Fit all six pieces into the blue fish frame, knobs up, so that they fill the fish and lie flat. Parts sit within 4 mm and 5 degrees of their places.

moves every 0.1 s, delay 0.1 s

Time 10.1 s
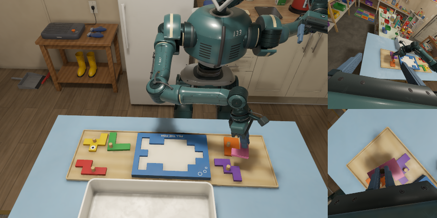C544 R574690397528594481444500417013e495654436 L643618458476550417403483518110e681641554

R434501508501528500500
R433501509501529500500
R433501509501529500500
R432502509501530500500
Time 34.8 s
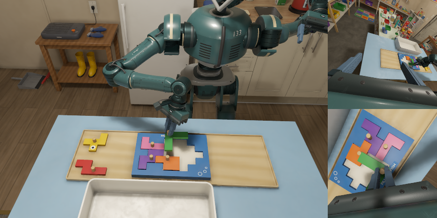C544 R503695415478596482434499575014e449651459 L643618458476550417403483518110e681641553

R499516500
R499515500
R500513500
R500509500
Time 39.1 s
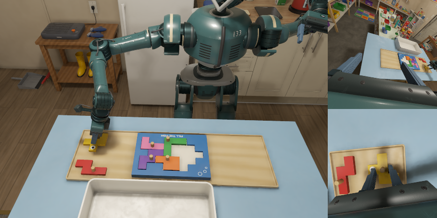C544 R425706417467594497490500600035e429643492 L643618458476550417403483518110e681641553

hold
hold
R500500500500500500466
hold
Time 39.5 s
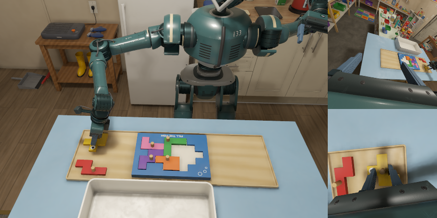C544 R424707417467594497490500600035e429643492 L643618458476550417403483518110e681641553

hold
hold
hold
hold
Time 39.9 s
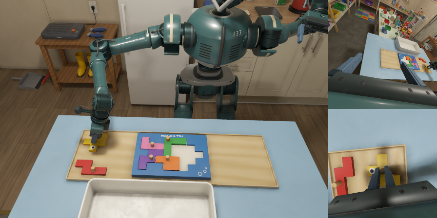C544 R424707417467594497490500600014e429643492 L643618458476550417403483518110e681641553

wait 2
R500490500
R501479500500499500500
R506470498500497500500
R515467495500493500500
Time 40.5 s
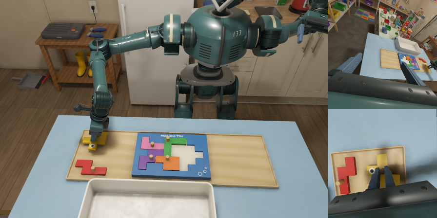C544 R424703417467594496490500599014e429642492 L643618458476550417403483518110e681641553

R532471491500485500500
R547480487500477500500
R556489483500473501500
R559497483500472501500
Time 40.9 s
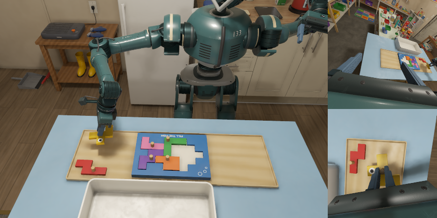C544 R437691413469594489469501595014e429641490 L643618458476550417403483518110e681641553

R560500483500471500500e509504476
R561500483500471500500
R561499483500471500500
R562500483500471500500
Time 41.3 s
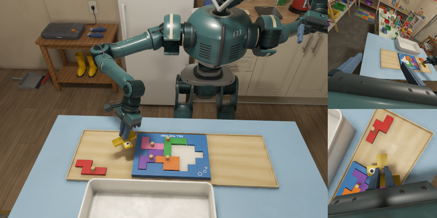C544 R462690406475594478433500574014e433643480 L643618458476550417403483518110e681641553

R560500484500471500500
R561500484500471500500
R562500484500471500500
R561500484500472500500
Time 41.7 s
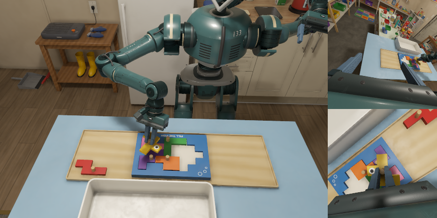C544 R488691399487594470408500539014e441647467 L643618458476550417403483518110e681641553

R557502486499473500500e524501473
R552504488499475500500
R536508491500483499500
R522511495500490499500
